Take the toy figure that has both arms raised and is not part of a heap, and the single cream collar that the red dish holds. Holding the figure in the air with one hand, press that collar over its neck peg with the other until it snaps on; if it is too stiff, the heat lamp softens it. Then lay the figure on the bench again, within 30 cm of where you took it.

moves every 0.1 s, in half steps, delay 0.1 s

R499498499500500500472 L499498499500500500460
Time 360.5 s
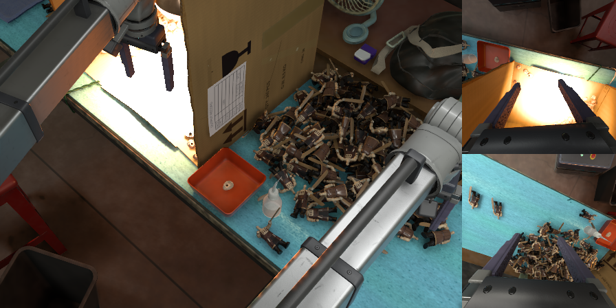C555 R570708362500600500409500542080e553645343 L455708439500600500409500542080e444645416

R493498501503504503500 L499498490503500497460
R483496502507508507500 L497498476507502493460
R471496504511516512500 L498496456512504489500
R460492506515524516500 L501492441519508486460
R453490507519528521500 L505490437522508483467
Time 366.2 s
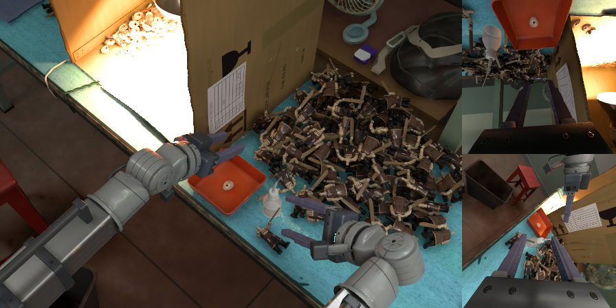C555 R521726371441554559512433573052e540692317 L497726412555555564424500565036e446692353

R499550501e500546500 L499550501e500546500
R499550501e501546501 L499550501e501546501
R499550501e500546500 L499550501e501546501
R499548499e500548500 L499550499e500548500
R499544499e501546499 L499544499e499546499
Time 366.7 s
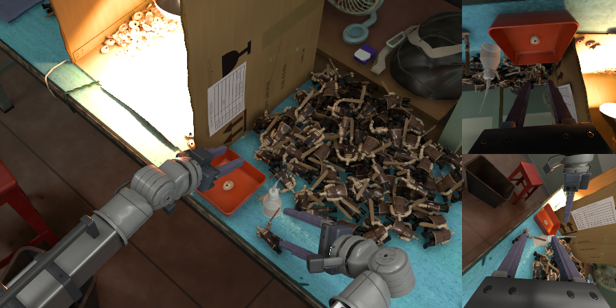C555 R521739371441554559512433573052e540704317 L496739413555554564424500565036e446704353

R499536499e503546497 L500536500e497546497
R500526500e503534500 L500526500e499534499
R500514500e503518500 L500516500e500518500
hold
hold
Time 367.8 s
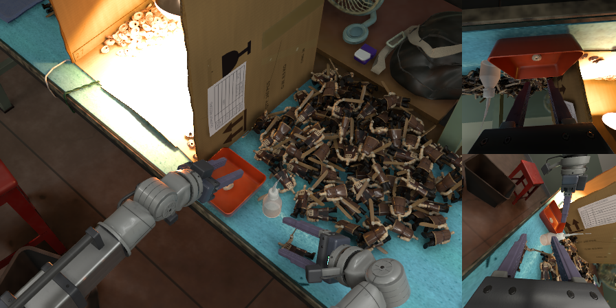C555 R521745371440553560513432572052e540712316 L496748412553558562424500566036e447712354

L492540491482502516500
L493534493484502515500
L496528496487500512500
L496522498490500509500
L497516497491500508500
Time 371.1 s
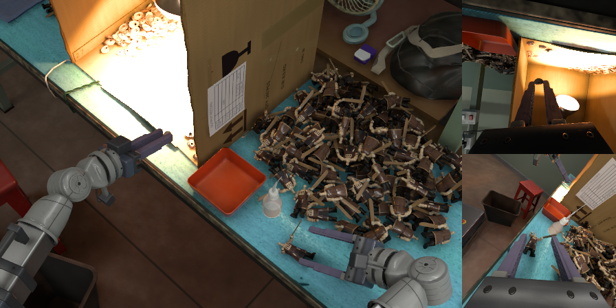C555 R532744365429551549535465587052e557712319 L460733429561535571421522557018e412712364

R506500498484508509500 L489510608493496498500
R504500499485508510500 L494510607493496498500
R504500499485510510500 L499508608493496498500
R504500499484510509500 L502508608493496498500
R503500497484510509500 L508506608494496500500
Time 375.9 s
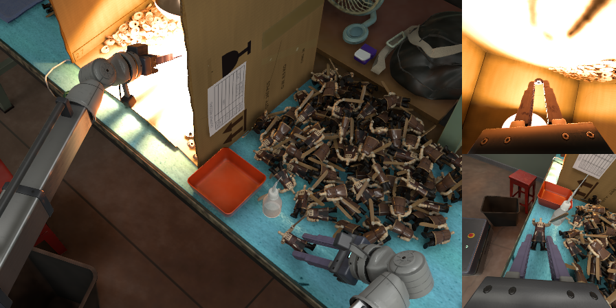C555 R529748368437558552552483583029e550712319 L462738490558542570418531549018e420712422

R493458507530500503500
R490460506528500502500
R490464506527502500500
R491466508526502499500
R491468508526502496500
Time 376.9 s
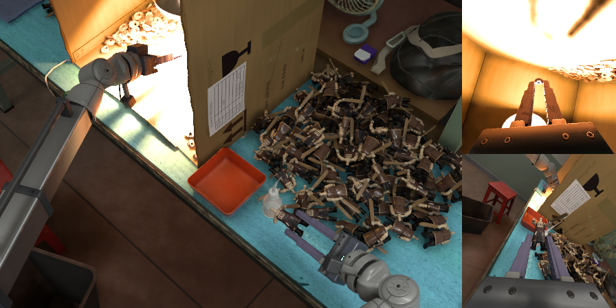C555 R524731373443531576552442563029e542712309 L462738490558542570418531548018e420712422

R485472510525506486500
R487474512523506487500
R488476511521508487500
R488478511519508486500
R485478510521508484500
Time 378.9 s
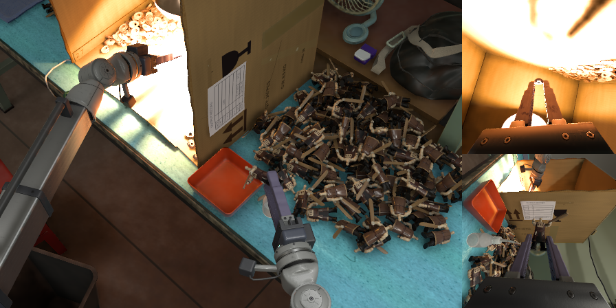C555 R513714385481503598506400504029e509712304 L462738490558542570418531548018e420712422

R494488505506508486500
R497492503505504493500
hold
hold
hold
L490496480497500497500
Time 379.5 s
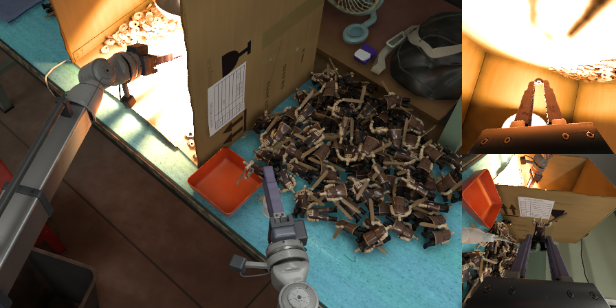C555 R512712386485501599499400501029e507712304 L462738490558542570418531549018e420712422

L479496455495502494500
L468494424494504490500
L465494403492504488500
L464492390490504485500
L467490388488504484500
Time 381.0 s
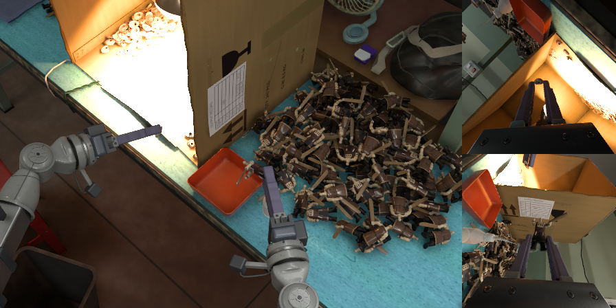C555 R512712386485501599499400501029e507712304 L461726419585522547456580541018e402712364

L573460435479516470500
L577460442476518470500
L579464451475518474500
L581468455473518476500
L579472462473518479500
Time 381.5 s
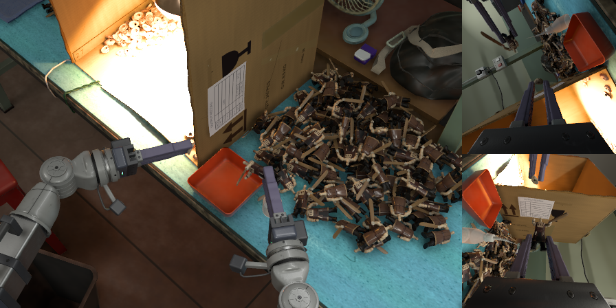C555 R512712386485501599499400501029e507712304 L480717404595508532483595526018e413712361

L576476468470520481500
L567482476472518487500
L553488482478516490500
R499498499 L536492487482512495500
L525496492487508498500
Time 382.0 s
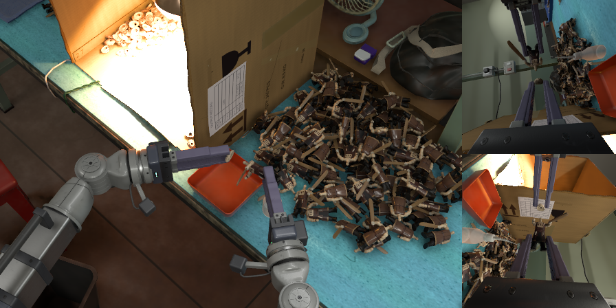C555 R512712386485501599499400501029e507712304 L497712397599501516498600505018e425712365

L512498495493504498500
hold
hold
hold
R500498506 L501498499
R500498508
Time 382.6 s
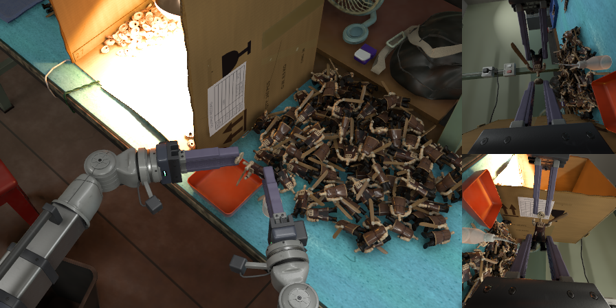C555 R512712386485501599499400501029e507712304 L499712396599501514499600501018e426712365

R498498507 L504498499
R497498503 L504498499
R497498503 L503498497
R497498503 L503498497
R496498501 L503498497
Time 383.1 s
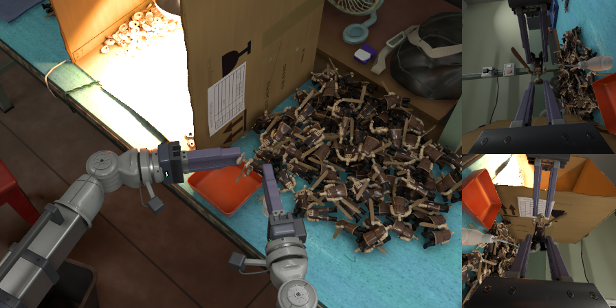C555 R512712387485501599499400501029e507712305 L500712396599501514499600501018e427712365

R494498502 L504498496
R494498502 L504498496
R494498502 L504498496
R491498505 L506498492
R490498506 L509498492
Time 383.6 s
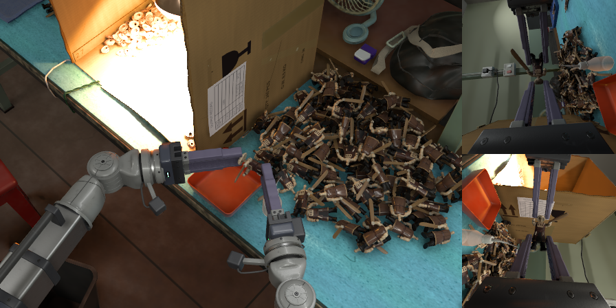C555 R511712388485501599499400501029e506712305 L501712396599500514499600501018e427712364

R490498506 L509500492
R493498504 L506500495
R490498504
L507498493
hold
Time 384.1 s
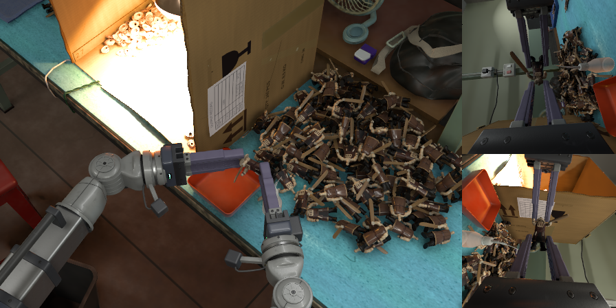C555 R511712388486501599499400501029e505712306 L501712395599501515499600501018e428712364

R491498505
hold
hold
R488498505 L509498492
R487498506 L510498491
R485498508 L513498491
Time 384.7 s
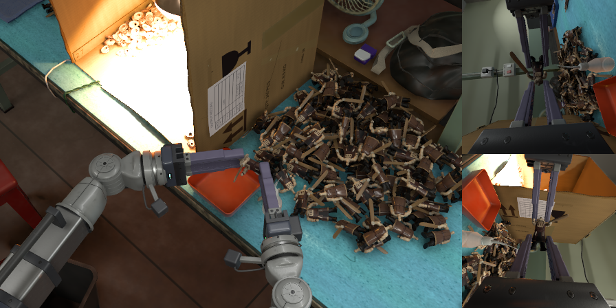C555 R511712388486501599499400501029e505712306 L502712395599501515499600501018e428712364

R483498507 L516498488
R481498509
R483498507 L513498488
R486498505 L510498491
R490498504 L507498493
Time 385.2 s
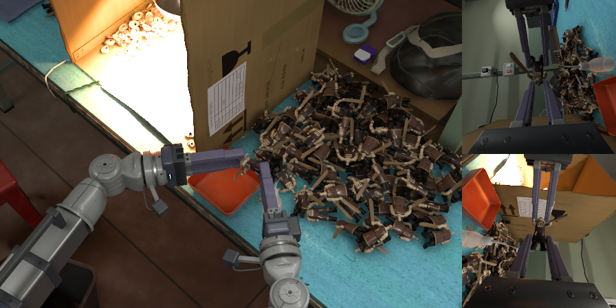C555 R511712388487501599499400501029e504712306 L502712395599501516499600501018e428712363

R494498502 L503498497
R499498499 L500498500
R501498499 L499498501
R501498499 L497498503
hold
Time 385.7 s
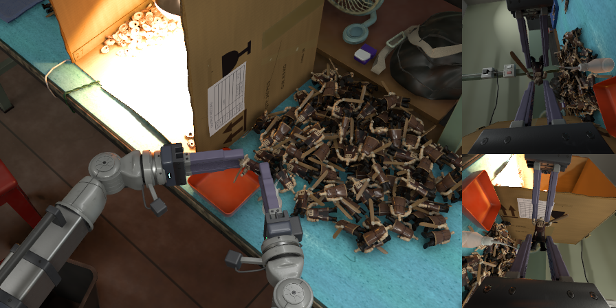C555 R510712388485501599499400501029e506712306 L501712395599501513499600501018e428712364

hold
R500498497 L499498501
R499498499 L501498501500498500516
hold
L500498500500500500500
hold
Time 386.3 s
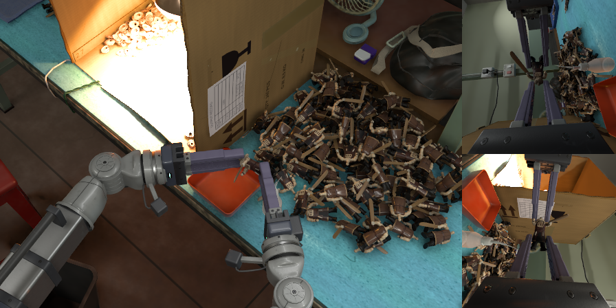C555 R510712388485501599499400501029e505712306 L502712395599501514499600501025e428712364

hold
hold
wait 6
R504500496498498504500 L493502498
R509500492497494511500 L486504496500500503500
R513500488495490518500 L475508493500500506500
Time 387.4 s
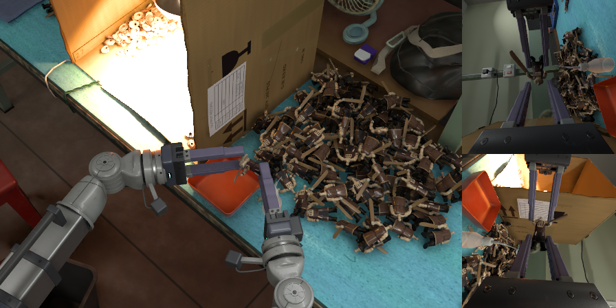C555 R511713387483501599503400502029e507712306 L500713395599501514499600501034e427712364

R518502487493486525500 L466512492498500507500
R521506484488484529500 L459514491498500507500
R522510483487482530500 L457516490500500508500
R521514481484482530500 L455516489500500508500
R521516481481482530500 L457516490500500508500
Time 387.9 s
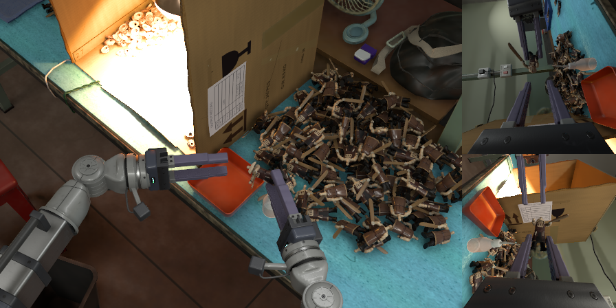C555 R516714384470504595524404511029e519712306 L492716393599507514493600500034e418712361

R519518483478482530500 L464514492498500507500
R518520484477482528500 L471510494500500506500
R517524483474484525500 L478508496498500504500
R517526483473484524500 L483506496500500503500
R517528483472486522500
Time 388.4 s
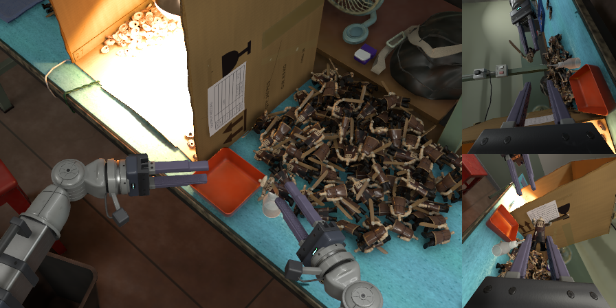C555 R521720379454513588543417535029e532712307 L484719391598512514488599499034e413712359

R514530482469486522500
R514532482468486521500
R514534482466488519500
R512536484466490516500
R512538484464490513500
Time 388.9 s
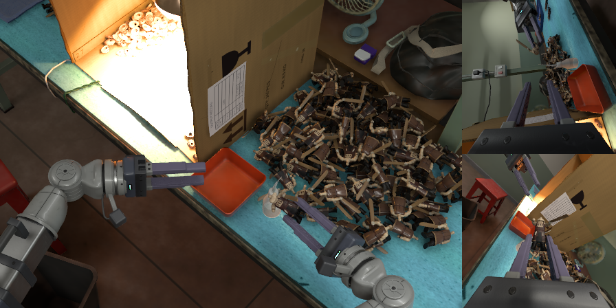C555 R525728375441526576552439560029e543712311 L483720391598513514487599499034e412712359

R512540484462490512500
R512542484463492509500
R511546485461494505500
R511548485460496503500
R508550485459498499500
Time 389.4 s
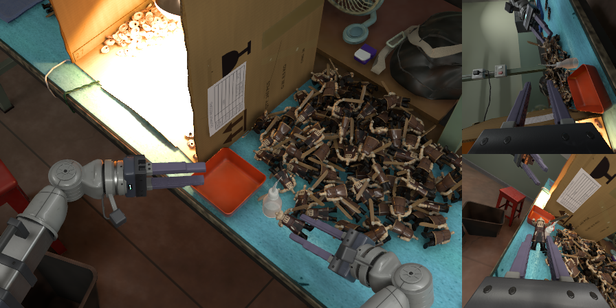C555 R528739371434544561551467580029e551712317 L483720391598513514487599499034e413712359

R508550485459500496500
R508550488464502492500
R505548490467504490500
R503544492471504488500
R503538495475506487500
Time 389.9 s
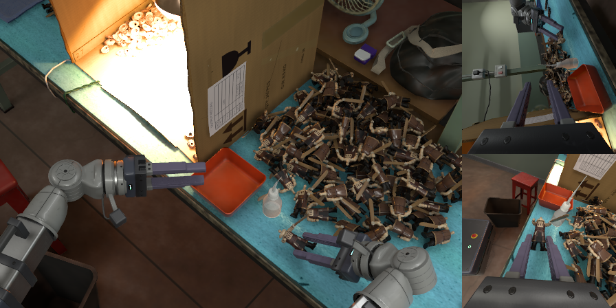C555 R529752368437564544551492585029e550712324 L483720391598513514487599499034e413712359

R503532497481506488500
R500526497485504489500
R499518499489502491500
R499512499492502494500
R500506500496502496500
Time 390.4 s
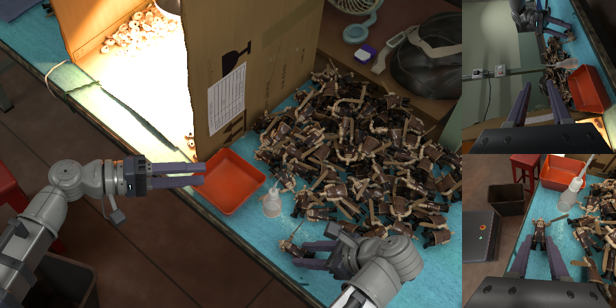C555 R530759367445575536554499584029e547712327 L483720391598513514487599499034e413712359

R500502500
hold
hold
R499498501500500500519
hold
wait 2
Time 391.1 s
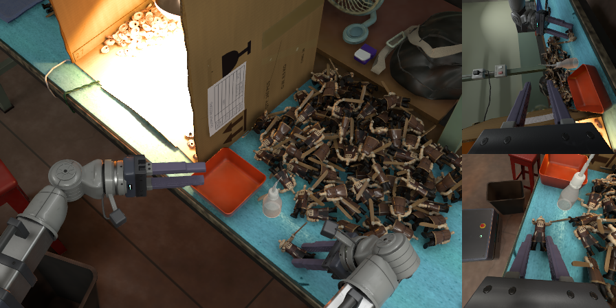C555 R530760367446576535555500584030e546712327 L483720391598513514487599499034e413712359

hold
hold
hold
hold
R503494497501500501500
R507486493504500507500
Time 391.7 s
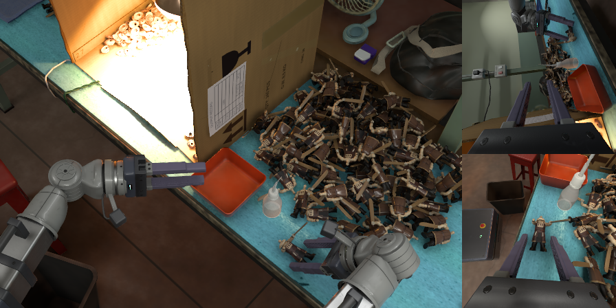C555 R530759367446576536555500584048e546712327 L483720391598513514487599499034e413712359

R515474490509500513500
R521462484513500521500
R530452479516500524500
R538442474518500529500
R538442474518500527500
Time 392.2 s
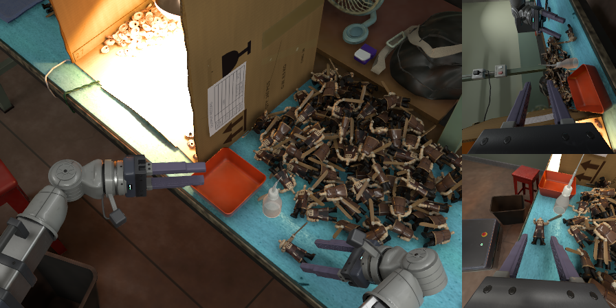C555 R537750363434561543555500584048e559712320 L483720391598513514487599499034e413712359

R534450478514500522500
R522466486509500513500
R510482494504500507500
hold
hold
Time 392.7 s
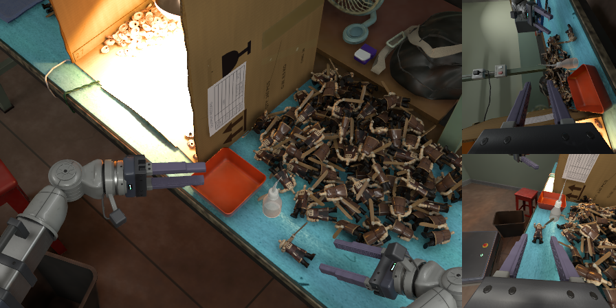C555 R542743360427549548555500584048e567712315 L483720391598513514487599499034e412712359

hold
hold
hold
hold
hold
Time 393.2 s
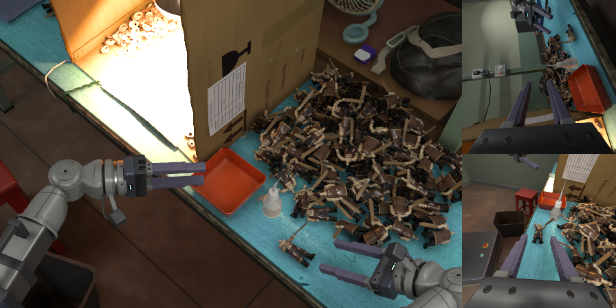C555 R542743360427549548555500584048e567712315 L483720391598513514487599499034e413712359

hold
hold
hold
hold
hold
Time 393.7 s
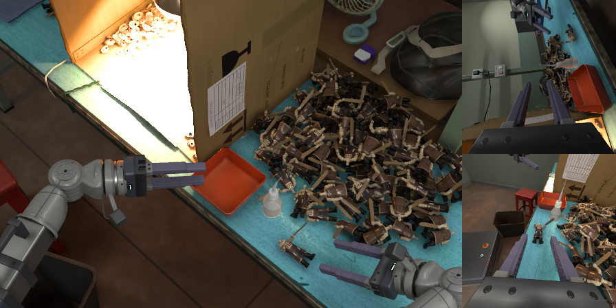C555 R542743360427550548555500584048e567712315 L483720391598513514487599499034e413712359

done
